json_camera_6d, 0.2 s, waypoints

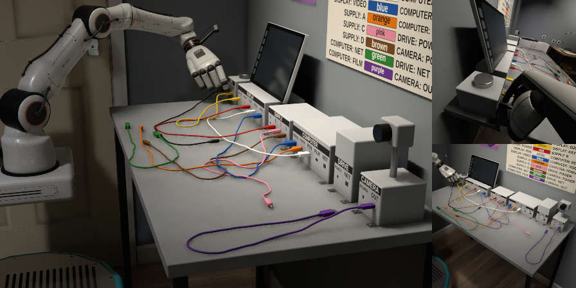R 34 -183 2172, 45 85 27, 18 21 -96, 5, tips 24 48 154, 26 86 157, 9 62 101, -14 58 89, -31 56 80. Base. Camera 1327, -1 -95 -31
{"arm": {"position": [0.034, -0.183, 2.172], "rotation": [0.874, -0.482, 0.063, 0.184, 0.210, -0.960], "gripper": 0.005, "thumb": [0.024, 0.048, 0.154], "index": [0.026, 0.086, 0.157], "middle": [0.009, 0.062, 0.101], "ring": [-0.014, 0.058, 0.089], "little": [-0.031, 0.056, 0.080]}, "base": [0.000, 0.000, 0.000]}

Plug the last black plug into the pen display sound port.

{"arm": {"position": [0.034, -0.183, 2.172], "rotation": [0.874, -0.482, 0.063, 0.185, 0.210, -0.960], "gripper": 0.005, "thumb": [0.024, 0.047, 0.154], "index": [0.026, 0.086, 0.157], "middle": [0.009, 0.062, 0.104], "ring": [-0.014, 0.058, 0.091], "little": [-0.030, 0.056, 0.082]}, "base": [0.000, 0.000, 0.000]}
